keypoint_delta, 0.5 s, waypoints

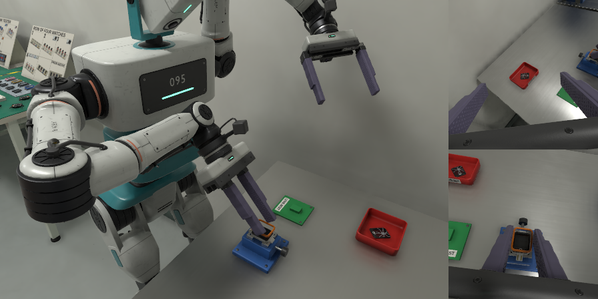R 87 473 484, 56 72 -41, -59 0 -81, 35. L 301 277 720, 21 63 -75, -98 11 -18, 128. Base. Camera 556, 0 52 85, 100 -1 0

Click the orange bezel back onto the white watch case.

R500515501479499471521499528 L500500500 B500500500
